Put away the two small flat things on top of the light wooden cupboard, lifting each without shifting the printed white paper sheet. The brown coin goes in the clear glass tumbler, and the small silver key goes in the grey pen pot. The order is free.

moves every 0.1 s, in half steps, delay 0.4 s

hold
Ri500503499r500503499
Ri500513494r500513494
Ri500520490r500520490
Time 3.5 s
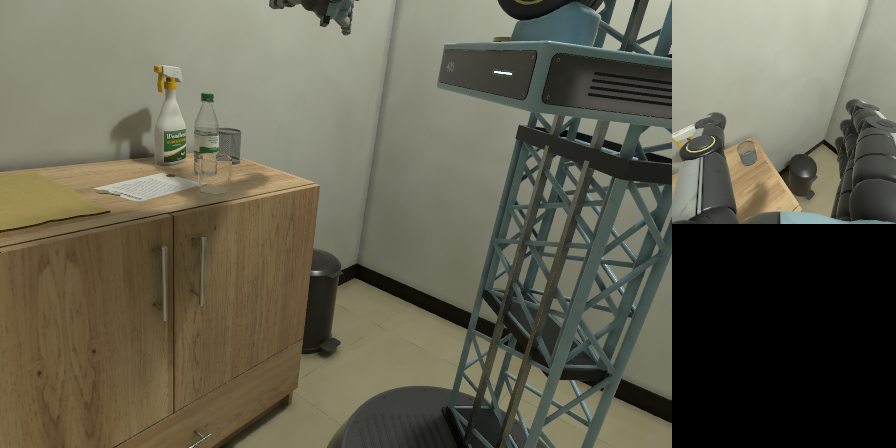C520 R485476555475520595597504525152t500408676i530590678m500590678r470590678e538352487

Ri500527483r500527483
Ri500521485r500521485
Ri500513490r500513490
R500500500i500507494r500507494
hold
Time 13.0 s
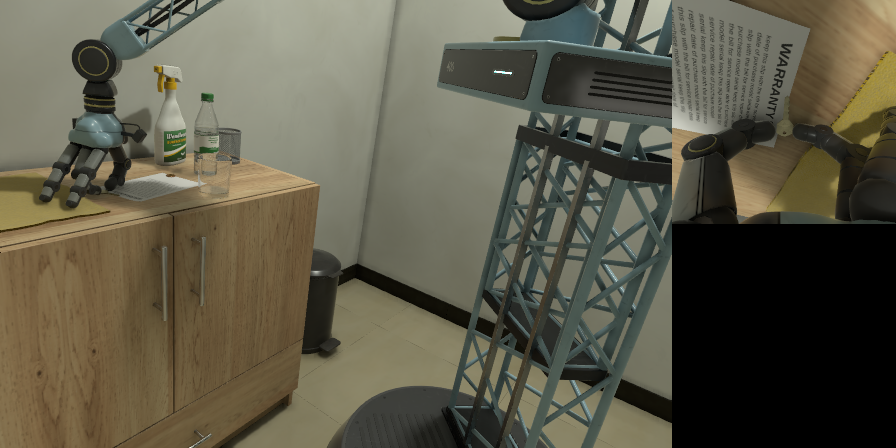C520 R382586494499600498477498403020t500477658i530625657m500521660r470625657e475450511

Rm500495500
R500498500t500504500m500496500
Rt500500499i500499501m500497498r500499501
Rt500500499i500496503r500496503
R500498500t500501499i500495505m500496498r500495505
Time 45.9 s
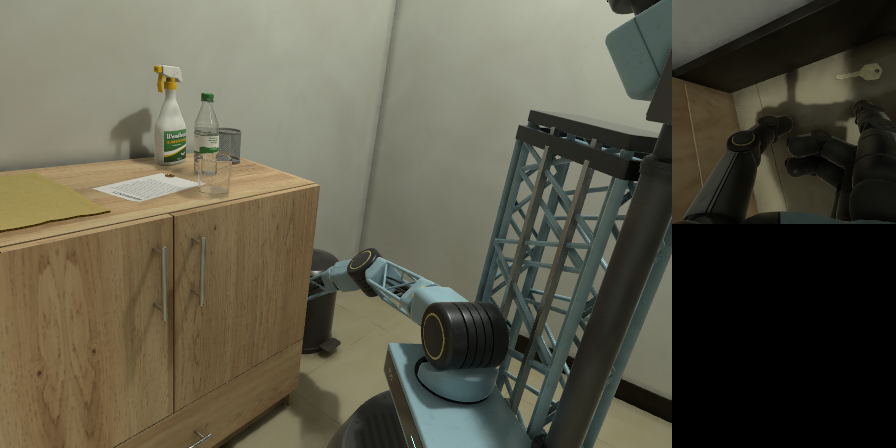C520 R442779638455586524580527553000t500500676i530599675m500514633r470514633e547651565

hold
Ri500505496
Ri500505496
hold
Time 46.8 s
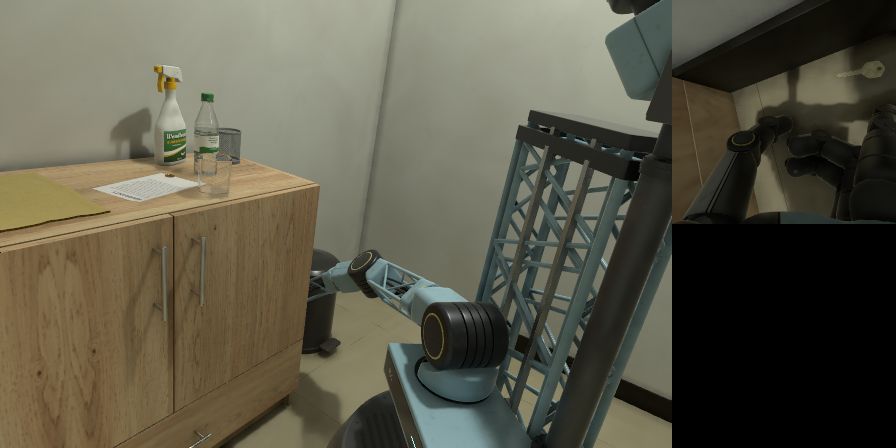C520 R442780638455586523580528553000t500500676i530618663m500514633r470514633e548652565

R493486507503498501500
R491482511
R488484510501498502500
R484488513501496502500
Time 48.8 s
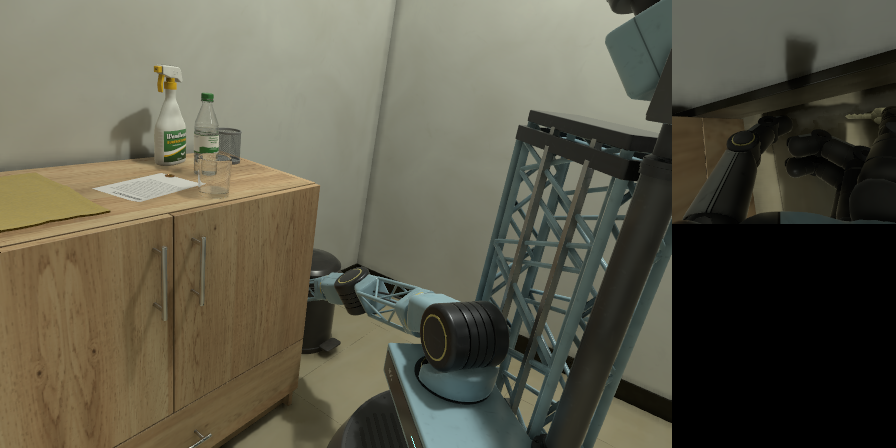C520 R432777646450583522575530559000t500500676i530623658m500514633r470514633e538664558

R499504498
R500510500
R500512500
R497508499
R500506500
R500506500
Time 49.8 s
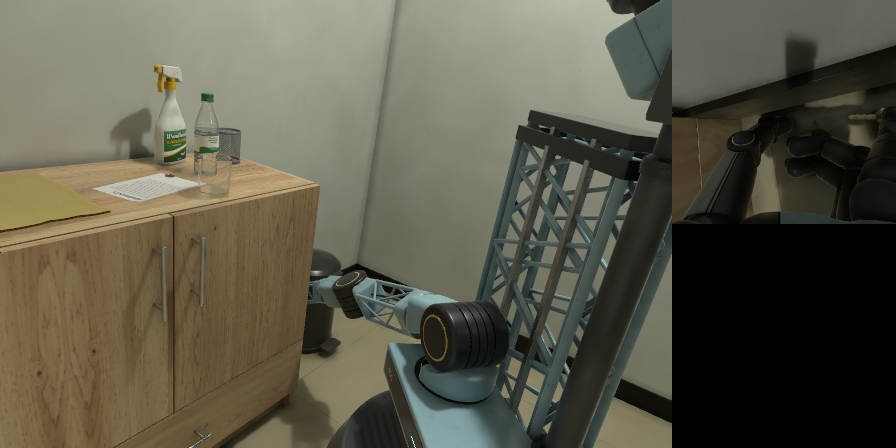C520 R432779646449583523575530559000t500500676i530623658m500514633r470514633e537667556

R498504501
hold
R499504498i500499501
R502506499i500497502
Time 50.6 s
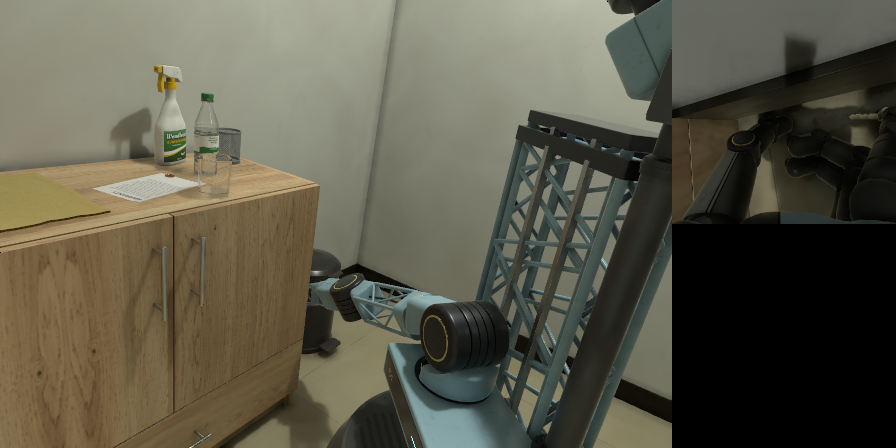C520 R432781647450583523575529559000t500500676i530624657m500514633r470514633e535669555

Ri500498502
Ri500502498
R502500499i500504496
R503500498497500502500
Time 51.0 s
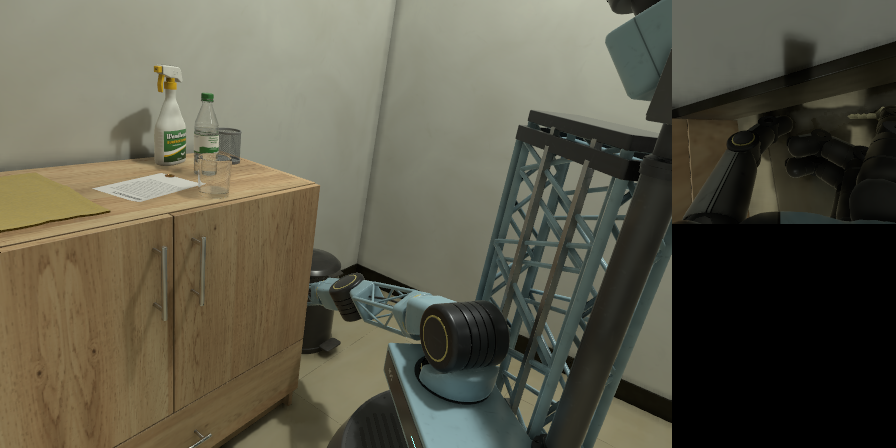C520 R432781647450583523576529559000t500500676i530622659m500514633r470514633e535668555

R504500495495500503500i500504496
R503502491495502503500i500504496
R505500485494502502500i500504496
R510500482493502500500i500504496
R511500481491502501500i500504496
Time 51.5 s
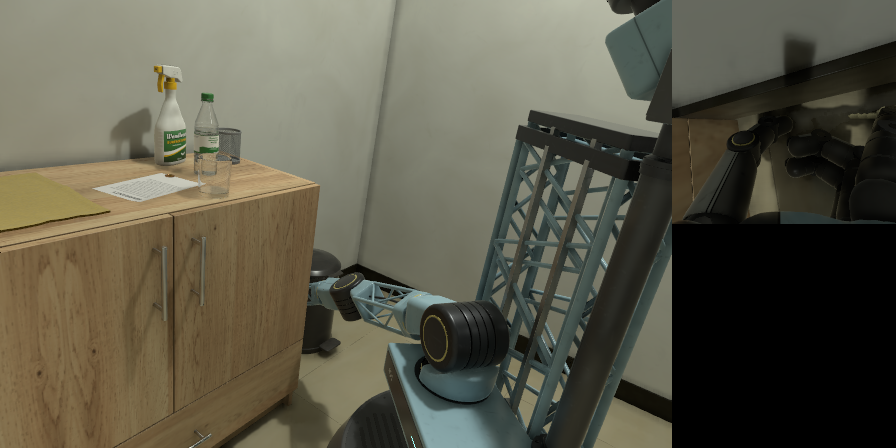C520 R432780646450583523575529559000t500500676i530623659m500514633r470514633e536668555

R512498478491502501500i500504496
R512498475491502501500i500504496
R514498474489504502500i500504496
R512498475489504502500i500504496
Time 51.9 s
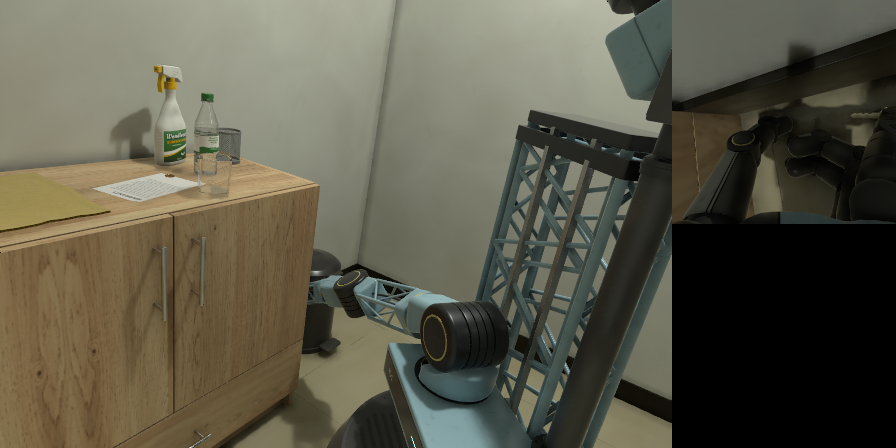C520 R433780644450584521576530557000t500500676i530624657m500514633r470514633e538666557

R513498477491504501500i500504496
R516498477490504499500
R516496477490502499500i500499500
R514496481491502501500i500496504
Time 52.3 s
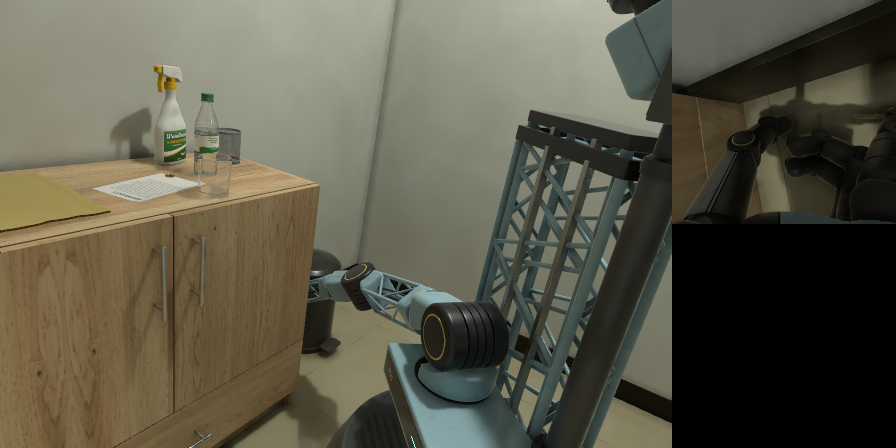C520 R436780639451585519577533555000t500500676i530628654m500514633r470514633e544661561

R513500484491502501500i500495505
R511502483493502500500i500499502
R507502488494502502500i500501499
hold
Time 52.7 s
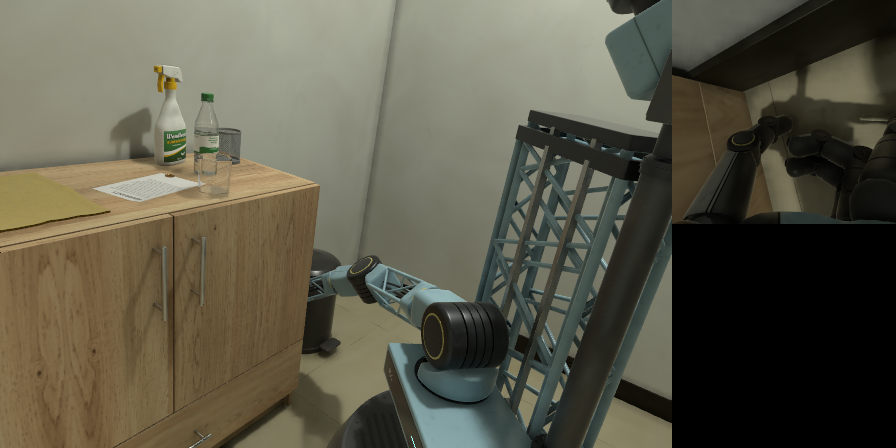C520 R439779635452586515579535551000t500500676i530631650m500514633r470514633e548656564

R501504497i500496504
Ri500492507
Ri500489510
R499502496495500503500i500489510
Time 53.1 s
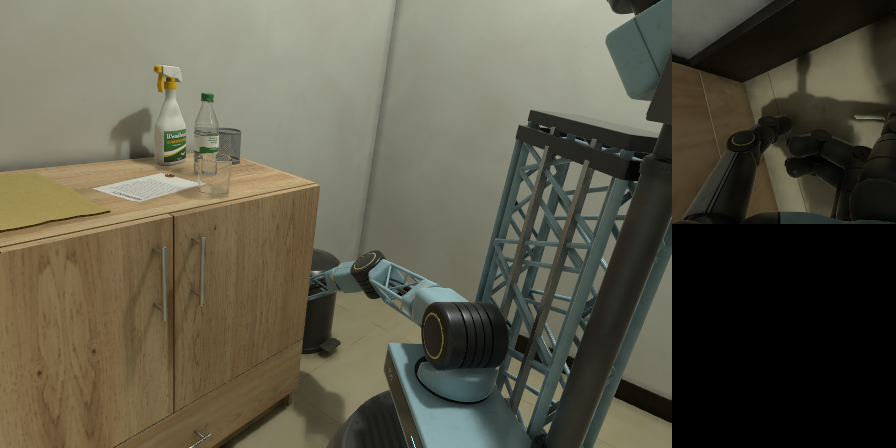C520 R441778632453587513579536549000t500500676i530629653m500514633r470514633e550653565

R499502491492502503500i500489510
R498500487491502504500i500489509
R499500484489502502500i500495504
R502500482488504503500i500500499
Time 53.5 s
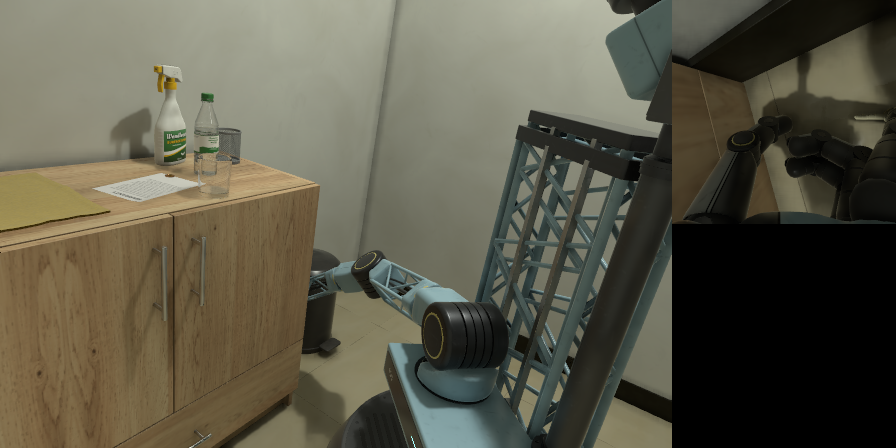C520 R441778632453587513580536549000t500500676i530627654m500514633r470514633e550652565

R505500478484506505500i500500499
R510498479483508504500i500499501
R512498478482508502500i500496504
R513498477483508504500
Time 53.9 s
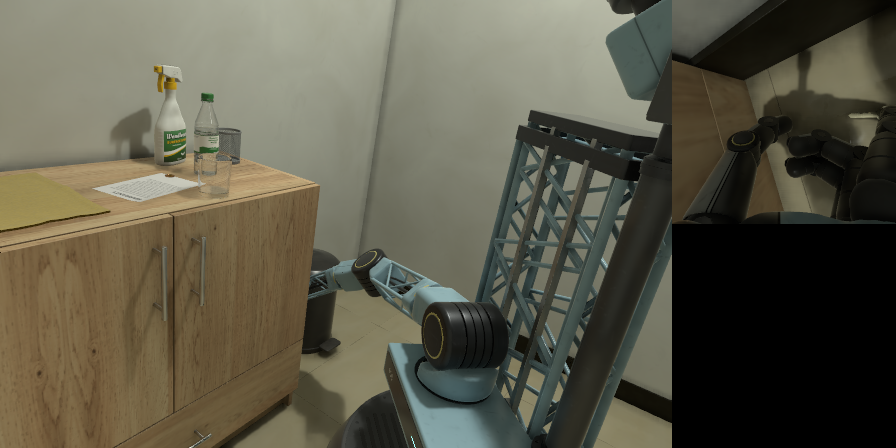C520 R442777631454588511581536547000t500500676i530622659m500514633r470514633e550651566

R516498477483506504500i500496504
R519500478483506504500i500495504
R520500480485508503500i500494505
R521500481486508504500i500493506
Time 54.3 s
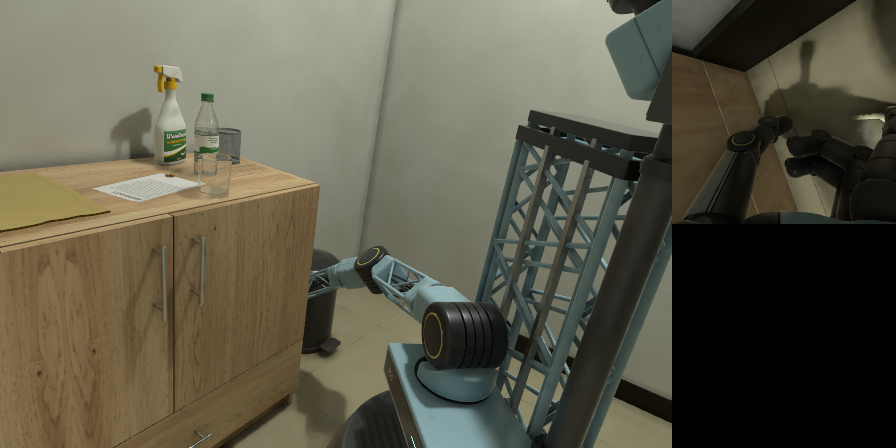C520 R443776626454589506583540540000t500500676i530626656m500514633r470514633e552649567

R521500481486508504500
R523500480486506504500
R524500482486506504500i500499501
R527500482488508503500i500502498
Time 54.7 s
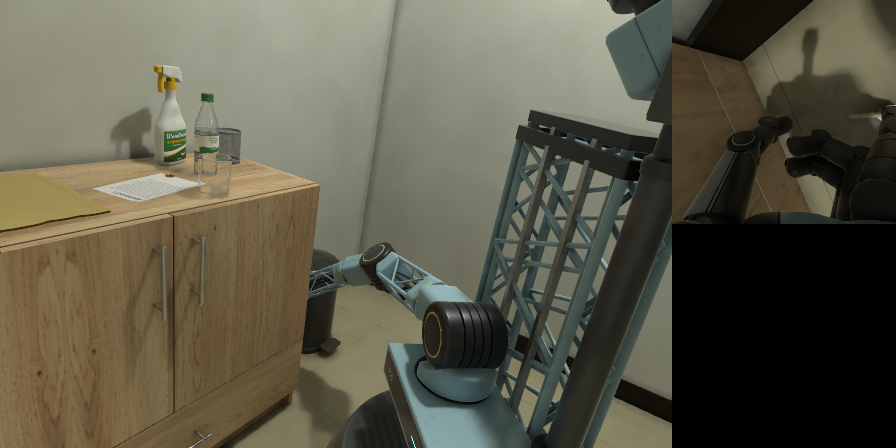C520 R447774623455589501585542533000t500500676i530623659m500514633r470514633e556646568

R527500482488508503500i500505495
R527500482488506503500i500504496
R529498483491506504500i500505495
R530498480492506503500i500504496
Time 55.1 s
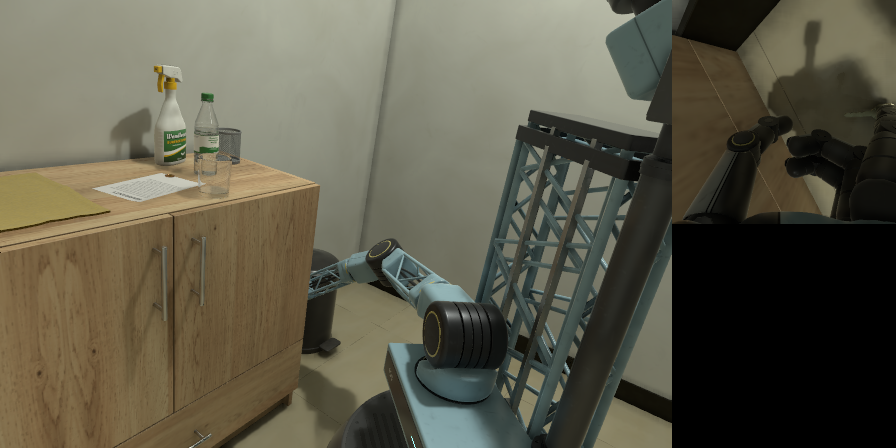C520 R452773619455589497586544527000t500500676i530620661m500514633r470514633e561643570

R530498480493506500500i500502499
R529498479493506500500i500496504
R529498479494506502500i500496504
R533498478496504501500i500494506
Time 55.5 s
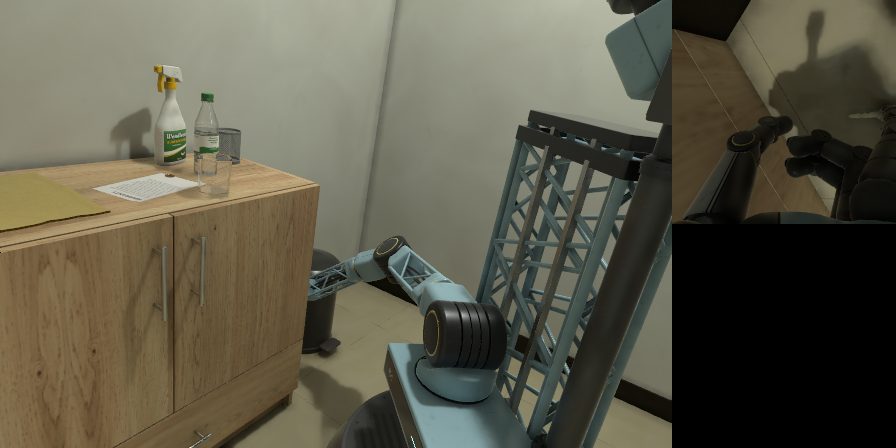C520 R458772615455589494587545520000t500500676i530625657m500514633r470514633e567640571

R531500475494504499500i500494505
R531498475i500495505
R531498475496504501500i500497502
R531496475494504502500i500502498
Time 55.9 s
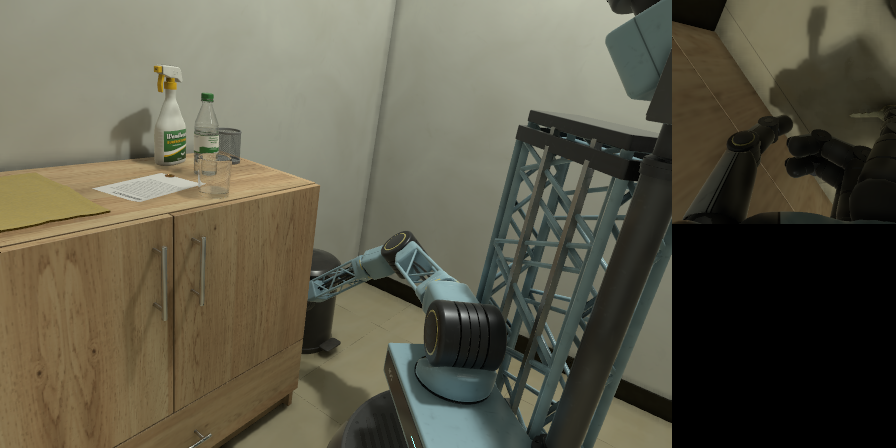C520 R464772611455589493588546514000t500500676i530624657m500514633r470514633e573636572

R527496472494504502500i500506494
R530496473496504501500i500510491
R529498471496502501500i500507494
R527500472496502501500i500501500
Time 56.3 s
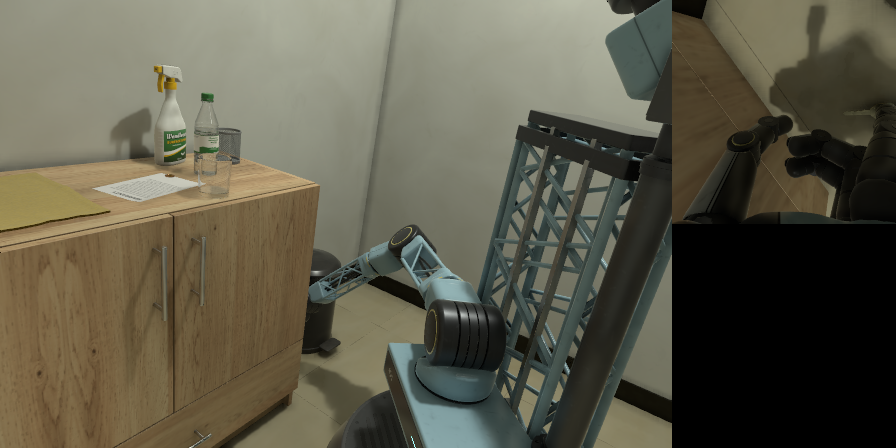C520 R471771606455589492589545511000t500500676i530619662m500514633r470514633e577630572

R526502471496502501500i500496504
R526500474496502501500
R524502475
R522500478497502499500
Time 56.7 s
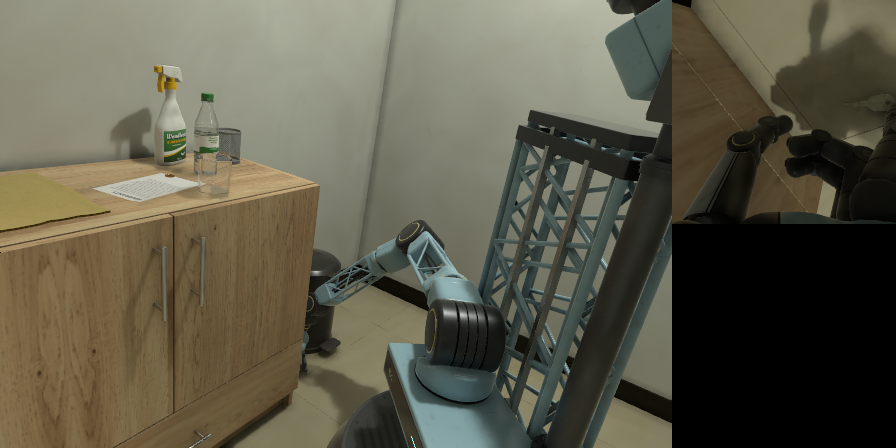C520 R478771600455589490589546507000t500500676i530627654m500514633r470514633e582626573

R520500480496502501500
R517500482
R513504484497500499500e497488499
R509502489497500499500e481480500
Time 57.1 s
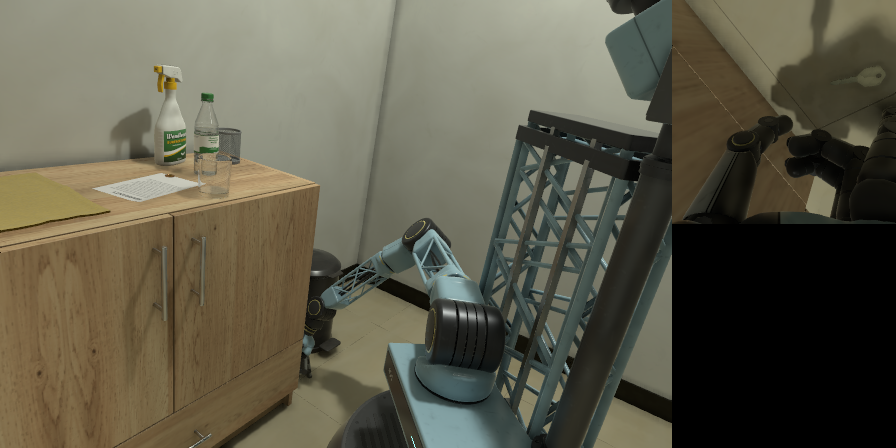C520 R483771594454588489588546504000t500500676i530624658m500514633r470514633e587624573

R507502493i500501499
R506502494i500502498
hold
Ri500502498
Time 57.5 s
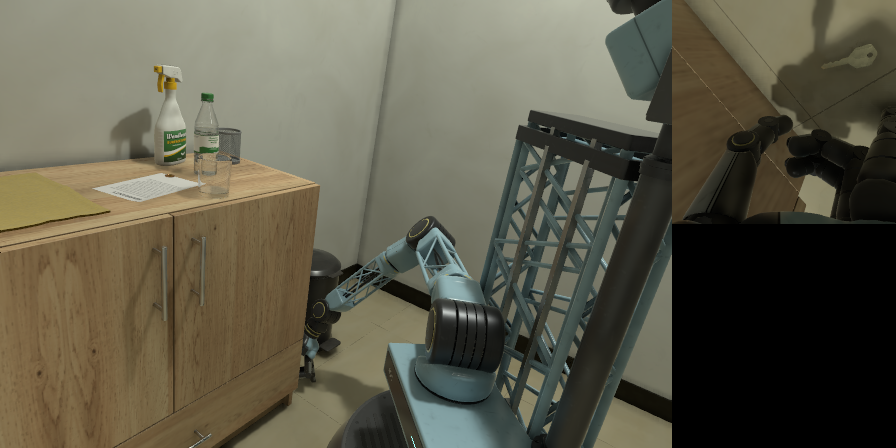C520 R487771590454588488588547502000t500500676i530624658m500514633r470514633e588622573

hold
R500500500500500500500i500500499
R496494505i500499501
R488484510i500498502
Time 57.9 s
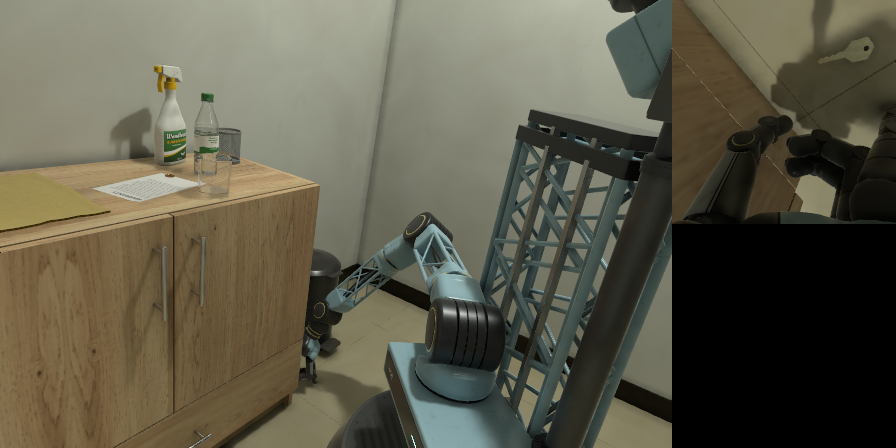C520 R488771589455588487589546502000t500500676i530624657m500514633r470514633e587620573

R479480519501498502500
R470482524506498501500i500499501
R466490532506498501500
R461494535504498499500
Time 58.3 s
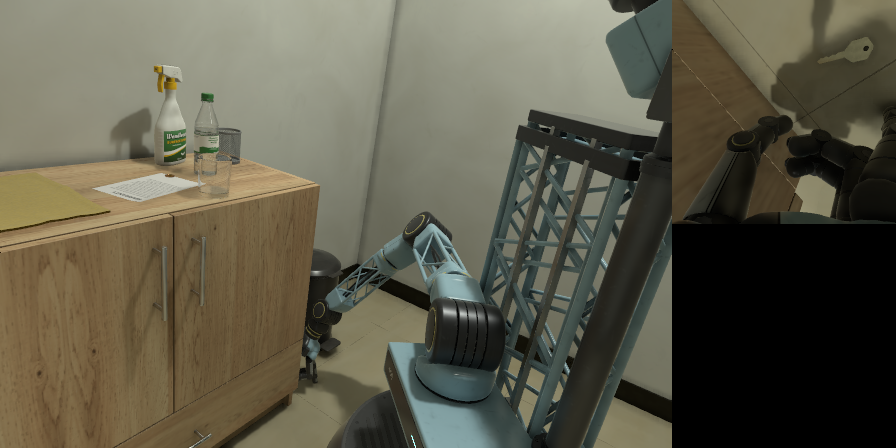C520 R488771589455588487589546502000t500500676i530624657m500514633r470514633e586619573

R463502534504498499500
R464504529504498499500
R473506525504498499500
R479504519506498501500
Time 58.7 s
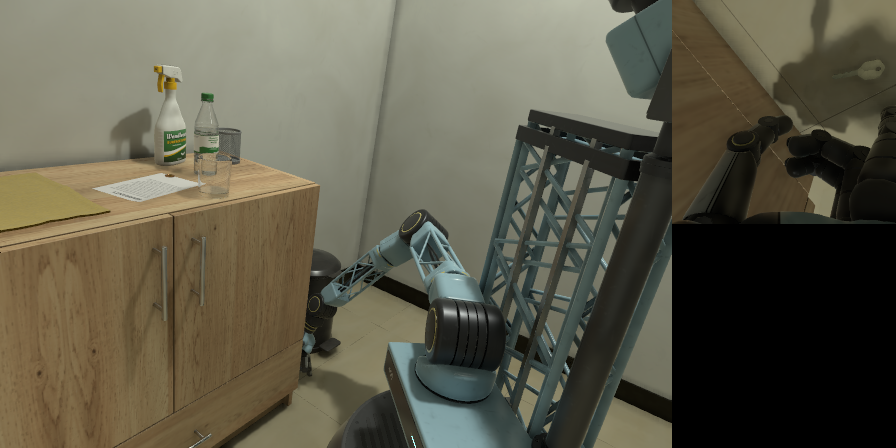C520 R481768595454588489589546505000t500500676i530623658m500514633r470514633e581619573

R487504513
R494502506503500501500
R498500501502500499500
hold
